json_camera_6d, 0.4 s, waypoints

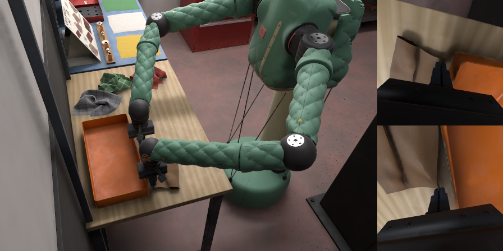R -210 82 1480, -5 69 72, -95 19 -25, 2. L -145 232 1341, -5 70 72, -95 19 -24, 2. Base. Camera 2011, 5 -69 -72
{"right": {"position": [-0.210, 0.082, 1.480], "rotation": [0.308, 0.695, -0.650, -0.950, 0.188, -0.249], "gripper": 0.002}, "left": {"position": [-0.145, 0.232, 1.341], "rotation": [0.304, 0.694, -0.653, -0.952, 0.188, -0.243], "gripper": 0.002}, "base": [0.000, 0.000, 0.000]}

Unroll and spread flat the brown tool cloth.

{"right": {"position": [-0.185, 0.052, 1.453], "rotation": [0.243, 0.706, -0.666, -0.969, 0.140, -0.205], "gripper": 0.000}, "left": {"position": [-0.123, 0.210, 1.315], "rotation": [0.247, 0.706, -0.664, -0.968, 0.144, -0.207], "gripper": 0.000}, "base": [0.000, 0.000, 0.000]}
